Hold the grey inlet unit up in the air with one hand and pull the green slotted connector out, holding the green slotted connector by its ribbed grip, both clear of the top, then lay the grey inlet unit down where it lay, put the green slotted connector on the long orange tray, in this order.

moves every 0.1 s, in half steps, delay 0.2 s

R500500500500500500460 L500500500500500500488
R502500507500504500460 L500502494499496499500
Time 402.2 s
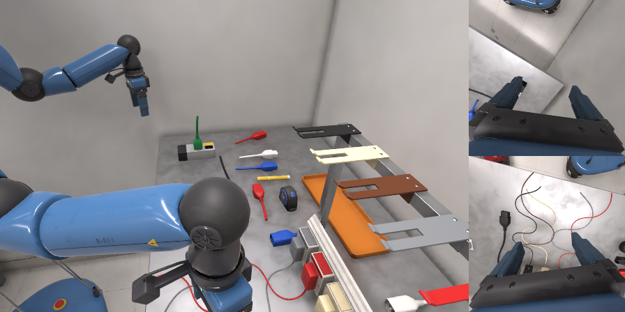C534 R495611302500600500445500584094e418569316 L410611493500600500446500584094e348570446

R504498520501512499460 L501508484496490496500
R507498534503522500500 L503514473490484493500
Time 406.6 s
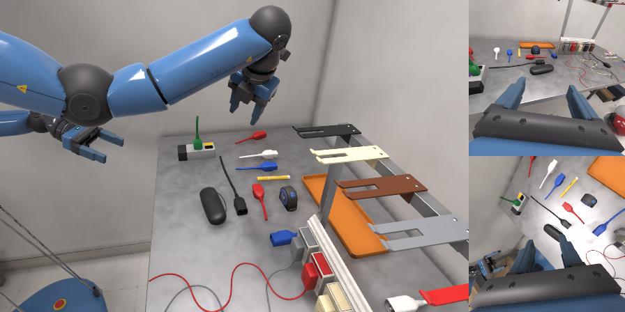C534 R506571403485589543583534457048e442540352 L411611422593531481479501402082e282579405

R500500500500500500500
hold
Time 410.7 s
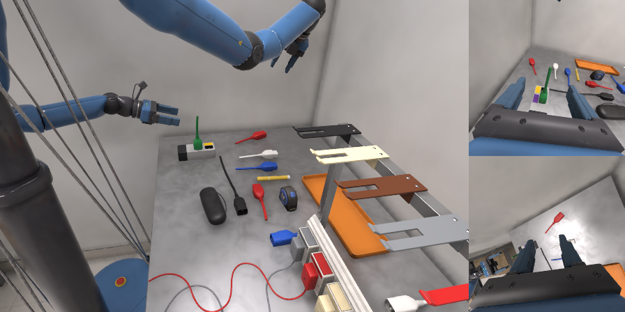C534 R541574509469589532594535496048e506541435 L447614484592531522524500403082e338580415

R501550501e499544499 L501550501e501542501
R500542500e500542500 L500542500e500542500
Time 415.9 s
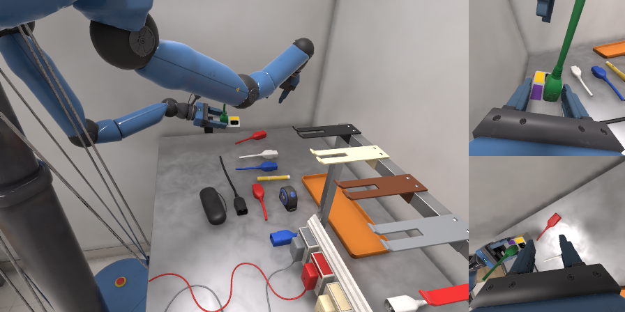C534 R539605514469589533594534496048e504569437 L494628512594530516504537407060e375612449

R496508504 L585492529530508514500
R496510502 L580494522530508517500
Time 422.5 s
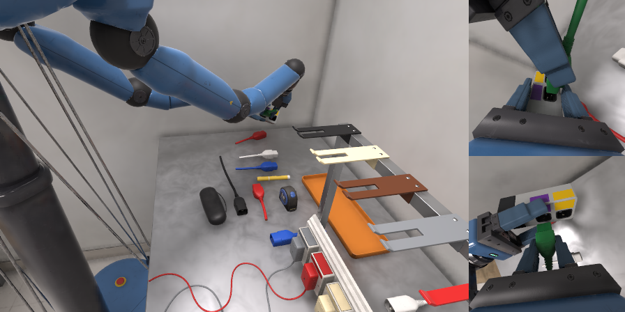C534 R534621511469589533594535496034e499579433 L534626524585548522469579447060e417584470

R528492458507500498500 L449498491472490483500
R532504459507498498500 L443498488471490481500
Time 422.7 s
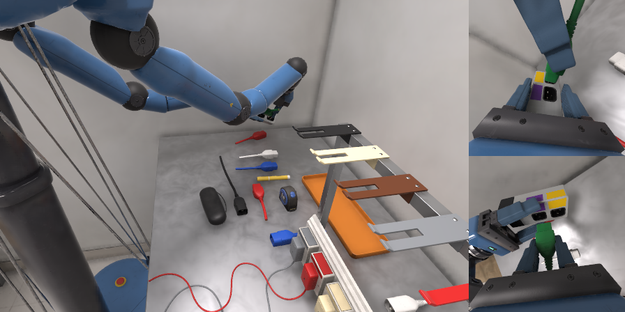C534 R535619508469589533594534496034e499581431 L532626524586546522475576440060e413588469

R535512459508498497500 L434500486471492481500
R536516460511500497500 L427500482471492481500
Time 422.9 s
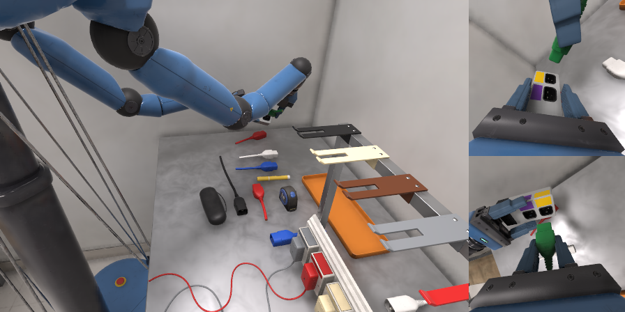C534 R538618503469588536594534497034e500583428 L526626523588543520482570431060e407593467

R535516462511500497500 L421500477471492484500
R535516462510498498500 L417502473470492486500
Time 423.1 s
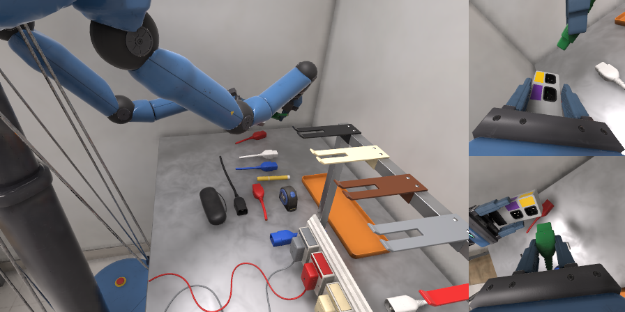C534 R542620499470587538594533499034e501584425 L519626521590539518489563423060e400599465

R535516462510500495500 L412506466470492486500
R534518460510500495500 L410510459470490486500
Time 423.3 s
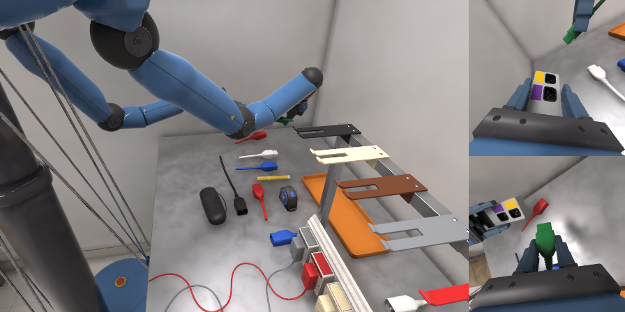C534 R546622495471586542595532500034e502586421 L510626519592535517495554416060e392604461

R534518460510500495500 L413514453470490489500
R534516460510502495500 L416516447470490491500
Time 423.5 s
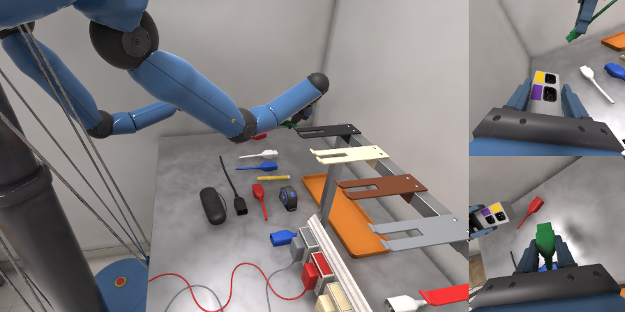C534 R550624491472585545595531502034e503587418 L500627515593533516500544410060e383609456

R532516459510502495500 L420518443470490494500
R531516458510502495500 L422524440471490496500
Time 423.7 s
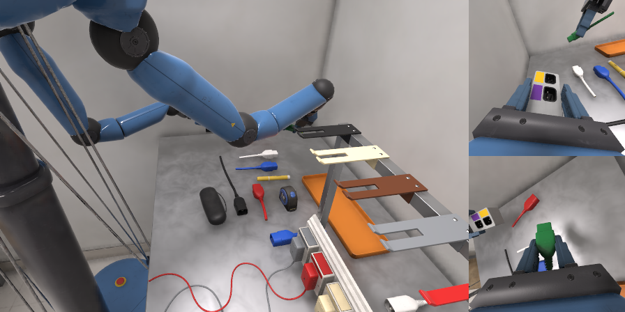C534 R554626486473583548596529503034e504588415 L490628510594530516506533406060e374612449

R531516458510502495500 L425530437471490496500
R531514458510502495500 L432536438473488497500
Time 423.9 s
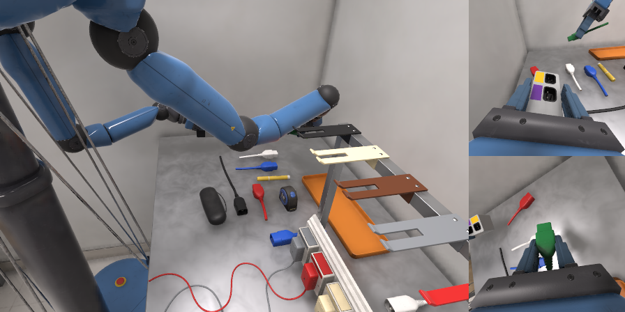C534 R558628482475582551596527504034e504590411 L481630504594530516510521403060e366614442

R531516455508502494500 L450546451480490498500
R529516453510502492500 L469552469487496499500
